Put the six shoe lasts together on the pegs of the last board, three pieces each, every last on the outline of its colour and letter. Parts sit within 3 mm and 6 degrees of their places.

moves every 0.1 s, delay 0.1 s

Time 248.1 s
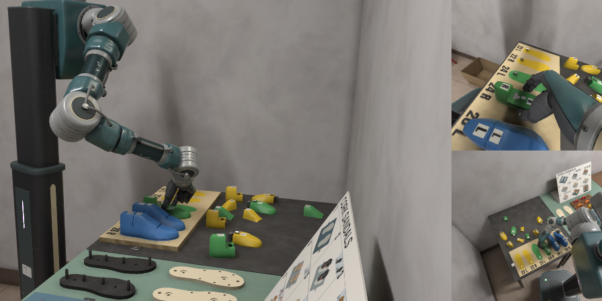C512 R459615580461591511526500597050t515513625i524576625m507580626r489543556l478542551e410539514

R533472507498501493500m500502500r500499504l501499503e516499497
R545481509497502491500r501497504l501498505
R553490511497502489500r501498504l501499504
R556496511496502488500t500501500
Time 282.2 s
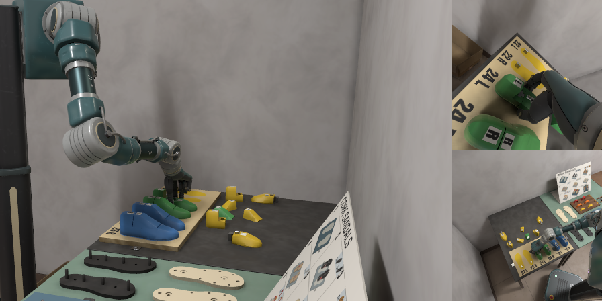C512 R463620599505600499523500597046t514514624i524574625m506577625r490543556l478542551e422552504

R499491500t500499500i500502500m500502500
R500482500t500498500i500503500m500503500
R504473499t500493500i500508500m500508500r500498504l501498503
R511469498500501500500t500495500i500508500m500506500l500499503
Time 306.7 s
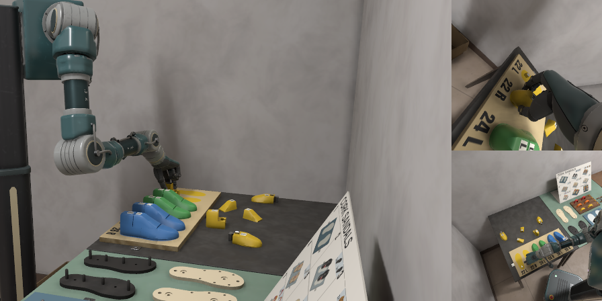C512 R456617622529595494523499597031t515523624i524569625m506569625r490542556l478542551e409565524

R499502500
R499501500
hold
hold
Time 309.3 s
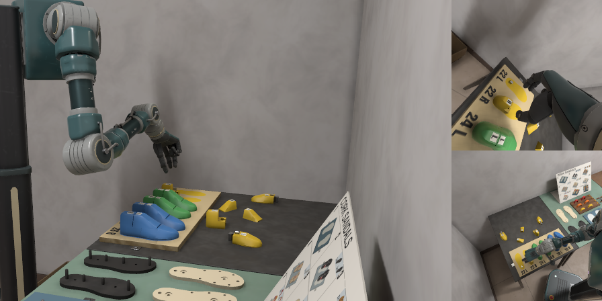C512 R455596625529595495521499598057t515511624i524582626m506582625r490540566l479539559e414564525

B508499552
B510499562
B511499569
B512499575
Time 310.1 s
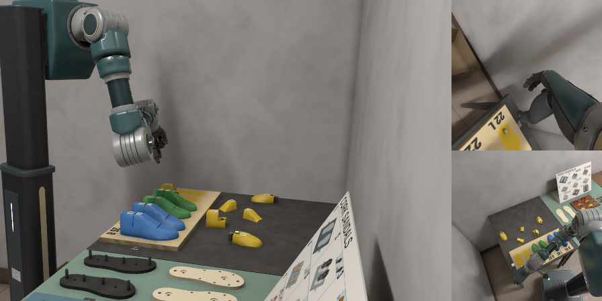C512 R439596660529595506483499598057t515511624i524582626m506582625r490540566l479539559e437565551

B513499579
B512499574
B511499567
B509500558
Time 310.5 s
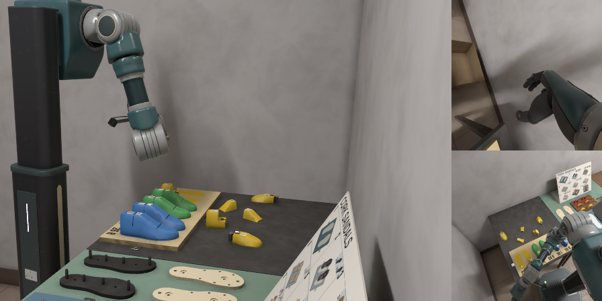C512 R424596676527595512461499592057t515511624i524582626m506582625r490540566l479539559e446565570

B508500548
B506499538
B504499526
B502500514
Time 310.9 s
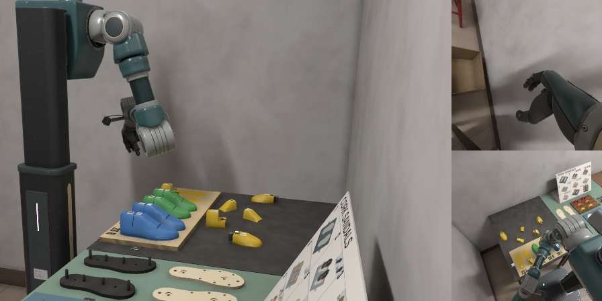C512 R413596684525595516450499586057t515511624i524582626m506582625r490540566l479539559e449565583

hold
R498499499
hold
hold
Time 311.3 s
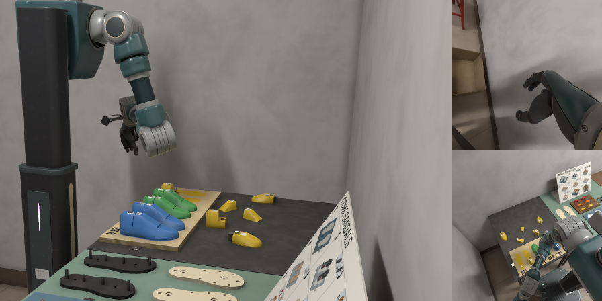C512 R411596685525595516448499586057t515511624i524582626m506583625r490540566l479539559e449564585

hold
R505500497500505501500
R513500494499512501500
R520500491499518502500
R526499490499523503500
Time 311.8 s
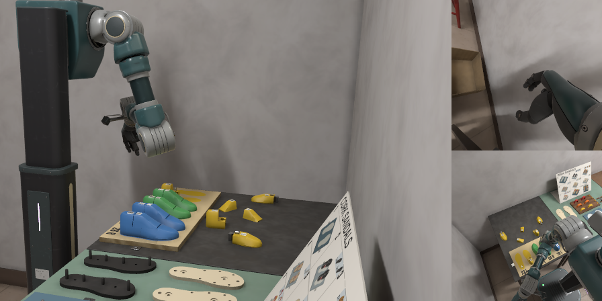C512 R414596684525596513455499589057t515511624i524582626m506583625r490540566l479539559e448565583

R532499487499528504500
R536499485499531504500
R538500484499533504500
R539500484500534504500
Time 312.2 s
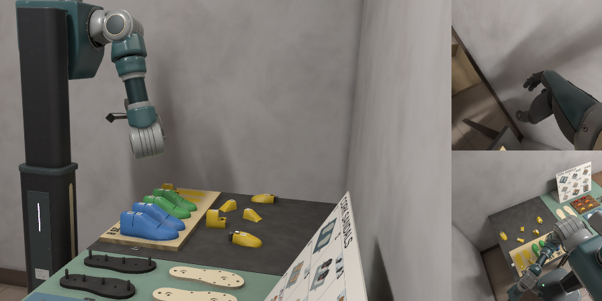C512 R427596679522597503491499600057t515511624i524582626m506583625r490540566l479539559e441565575

R539500484501534504500
R539500484501534504500e492500494
R540499484501534504500e499499497
R541499484502534503500e506499499
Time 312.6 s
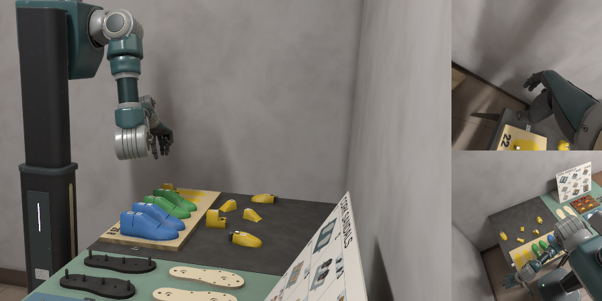C512 R443596672514599495537500593057t515511624i524582626m506583625r490540566l479539559e433565571

R539500484503533503500e502500500
R539500484503533503500e507500501
R539499484504533503500e501501504
R539499484504534502500e503500505
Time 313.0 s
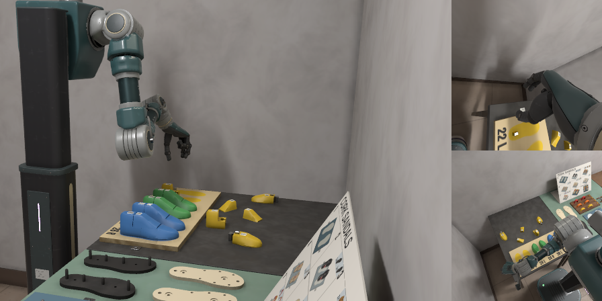C512 R459596665505600494576500565057t515511624i524582626m506583625r490540566l479539559e435565570

R538500483504534501500e504501507
R539500483504533501500e503502509
R539500483505533501500e504503511
R538499483505533500500e506502513
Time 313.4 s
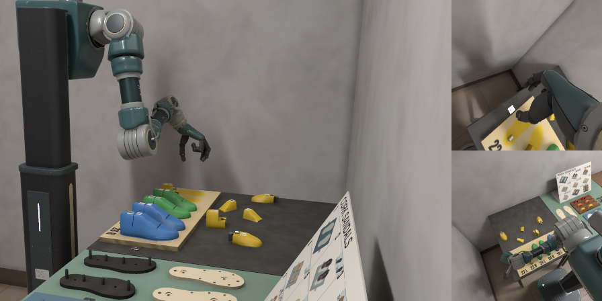C512 R476596659500600499597500523057t515511624i524582626m506583625r490540566l479539559e436565573

R538499483504533499500e503503516
R538499483504533498500e501504520
R537500483504534498500e507502519
R537500483504534497500e514500519
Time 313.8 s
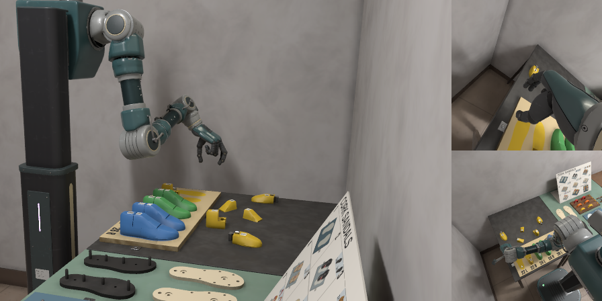C512 R492596652501600506597501476057t515511624i524582626m506583625r490540566l479539559e437567579

R538499483504533497500e513500522
R537499483504533496500e509501527
R537499484504533496500e508501532
R537499484503533495500e508500536
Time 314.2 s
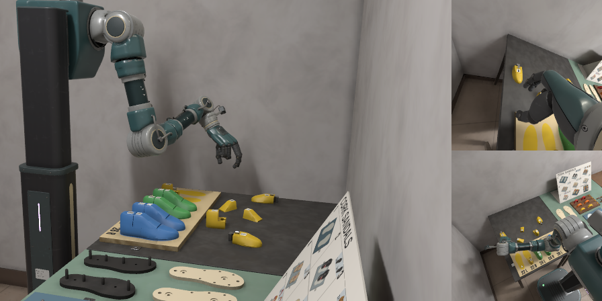C512 R508596646508599510575501434057t515511624i524582626m506583625r490540566l479539559e441567588

R537499484502533495500e513496537
R536500484502533495500e519492535
R537500483502534495500e521489539
R537501483501534494500e522486542
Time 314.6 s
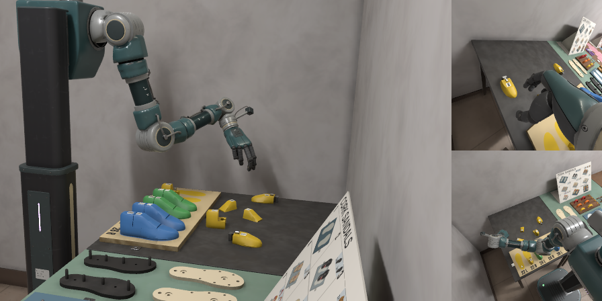C512 R524596640518598508537501407057t515511624i524582626m506583625r490540566l479539559e446566603

R536505485500532494500e528482539
R534511486499530495500
R526518488499524496500
R518522492500516497500
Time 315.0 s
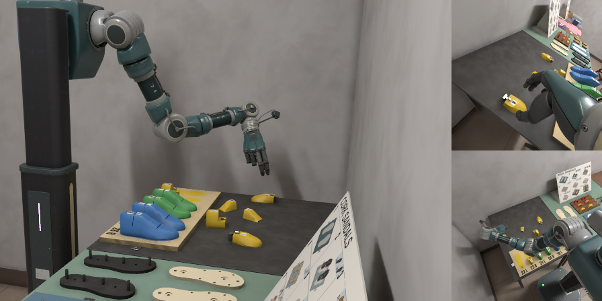C512 R540599633527596498492501400057t515511624i524582626m506583625r490540566l479539559e457559618

R508521495500508498500
R502515498
R499508499
hold
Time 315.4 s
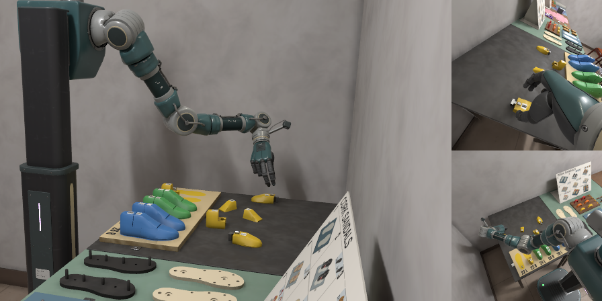C512 R545608631529596494476500403057t515511624i524582626m506583625r490540566l479539559e463554622

hold
hold
R498510499
R498522499
R498529499500501500500
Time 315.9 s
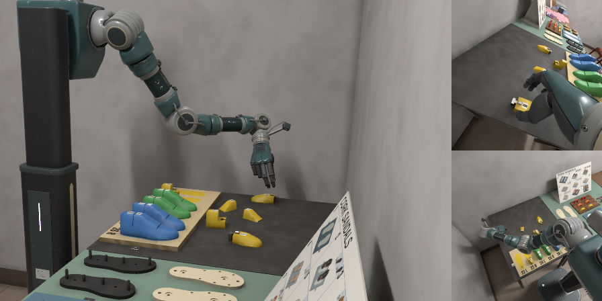C512 R545610631529596494477501403057t515511624i524582626m506583625r490540566l479539559e463554622

R499528499
R498523499
R498517500
R498508499
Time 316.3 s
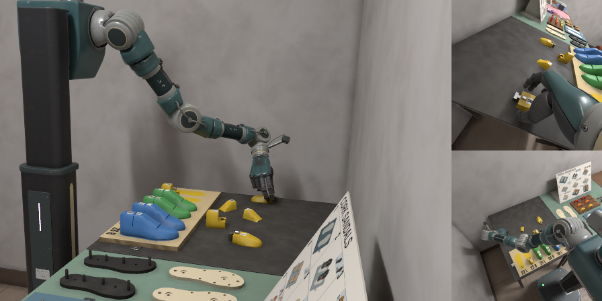C512 R545621631529596493476500403057t515511624i524582626m506583625r490540566l479539559e466552623

R498502499
hold
hold
Rt500505500i500495500m500495500
hold
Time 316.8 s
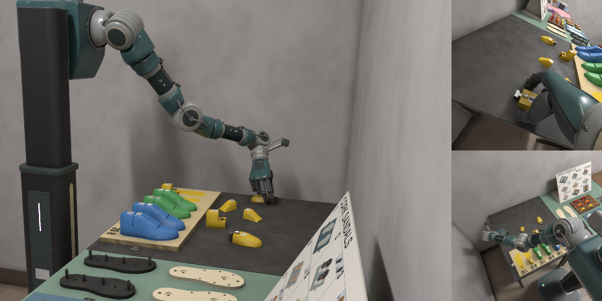C512 R545623631529596493476500403056t515511624i524582626m506582625r490540566l479539559e467551624

Rt500505500i500495500
Rt500504500i500494500m500495500
Rt500504500i500494500
Rt500504500i500494500m500499501
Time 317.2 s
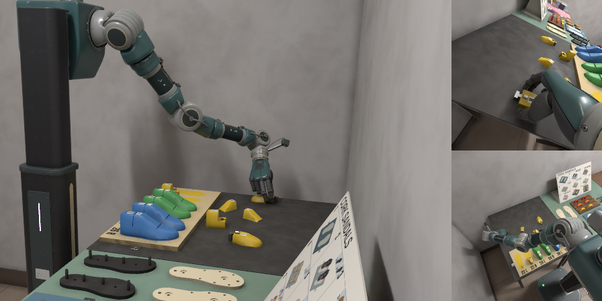C512 R545623631529596493476500403045t515516624i524575626m507578625r490540566l479539559e467551624

Rt500499500i500493500m499501500
Rt501505499i499496499m499497499
Rt501517497i498492498m499492498r500500497l500500498
Rt503529493i498489496m500487497l501500497
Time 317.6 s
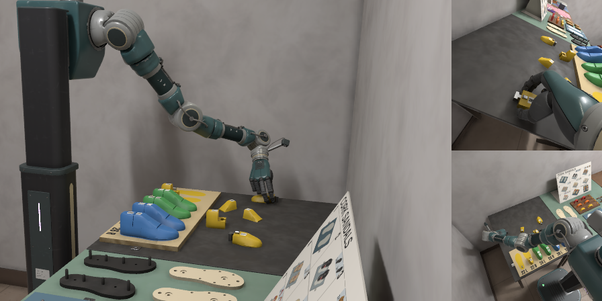C512 R545623631529596493476500403043t515516624i524571626m506577625r490540566l479539559e467551624

R498495499t503530492i498486496m500487497r500500497
R498486499i499485496m500487497r500500497l501501497
R496474499501496499500r500500497
R491466498501490500500t502528492m499486496r500500497l500500498
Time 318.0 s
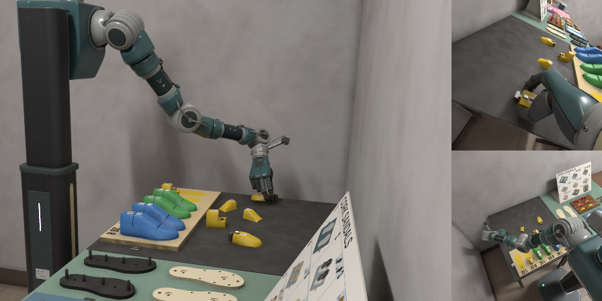C512 R545620631529596494476501403040t515519624i524571625m507576625r490540562l479540556e466552623

R483467496500482500500r500500497l500500498
R476474494499474500500
R470483494499468500500r500501497l500501498
R469489494500466501500e461520450
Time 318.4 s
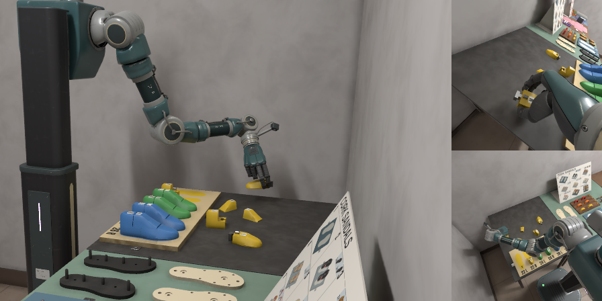C512 R538609630529596502505501400040t515519624i524571625m506576625r490540559l479540553e452562614

R470494494500466501500e468513444
R471497493499466500500m500486496r500501499l500501499e480505433
R471499494500466500500e491495423
R470499494500466501500e493489426
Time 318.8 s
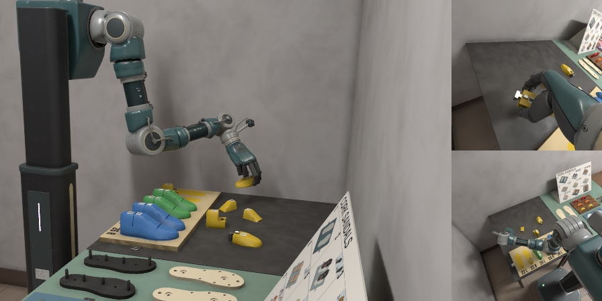C512 R526606628525596514550500414040t515519624i524571625m506576625r490541557l478541552e439568591

R470500494500466501500r500501499e490485436
R470500495500466500500e488482442
R471499495500466500500e491477444
R471499495500466501500e491475449
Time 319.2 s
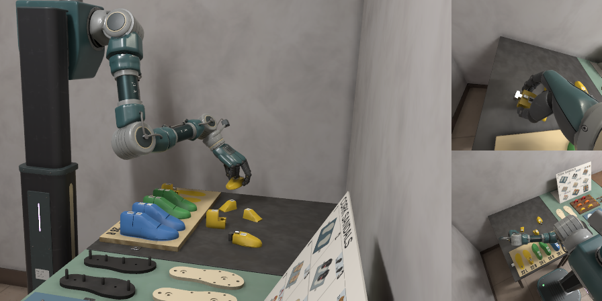C512 R513606626515596524585500447040t515519624i525571625m507576625r490542556l478541551e435562563

R472499495500466501500
R472500495500466500500
R472500496500466500500
R472500496500467500500e519457459
